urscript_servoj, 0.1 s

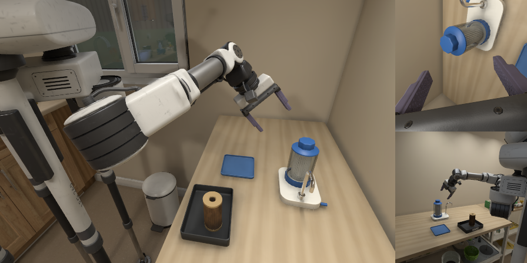R joints 81 106 -73 125 -102 76 147, 728 -129 280, 60 -16 -78, -79 6 -61, 90. Torso joints 677. Base. Camera 406 -607 555, 16 85 -50, 97 -22 -6
servoj([1.4156, 1.8530, -1.2791, 2.1823, -1.7720, 1.3279, 2.5661])
rq_move(47)
set_torso([0.677])
set_base([0.000, 0.000, 0.0000])

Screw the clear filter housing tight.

halt
